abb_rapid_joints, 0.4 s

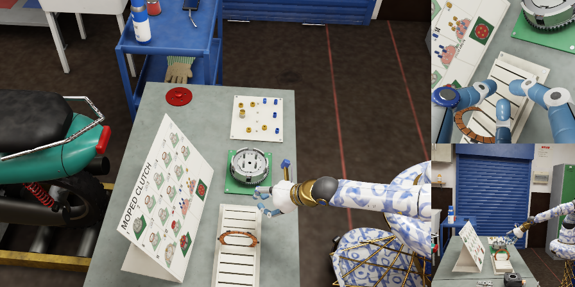R joints -60 56 -71 111 -125 -20 -6, 615 -40 150, 51 -46 -73, -70 27 -66, 17, tips 0 -17 147, 14 8 147, -14 9 147. Torso joints 506. Base. Camera 835 617 1212, -9 -64 -76, -99 15 -1
MoveAbsJ [-60.1,56.3,-71.0,110.8,-125.5,-20.1,-6.0], vmax, fine, tool0;
g_MoveTo 17.4;
Set_thumb [0.0,-17.0,146.8];
Set_index [14.1,8.3,146.7];
Set_middle [-14.4,8.6,146.6];
Set_torso [505.6];
Set_base [0.0,0.0,0.0];

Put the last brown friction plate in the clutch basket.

MoveAbsJ [-57.0,52.0,-69.0,104.4,-122.6,-30.9,2.1], vmax, fine, tool0;
g_MoveTo 18.2;
Set_thumb [0.0,-16.9,146.9];
Set_index [14.8,8.2,146.7];
Set_middle [-14.8,8.8,147.1];
Set_base [-0.1,0.2,0.0];
